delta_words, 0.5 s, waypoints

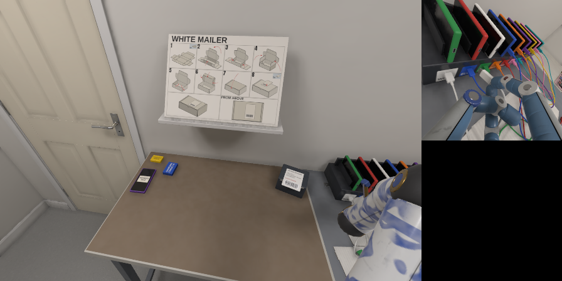R 607 595 424, 79 33 51, 55 -3 -83, 13, tips 0 28 102, 7 3 144, -6 4 144. Base. Camera 720, 0 60 80, 100 0 0

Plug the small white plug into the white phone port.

R right 67 down 3 away 7 tipaway 8 cw 12 tipright 15 close 13t500500499i495500498m504499498
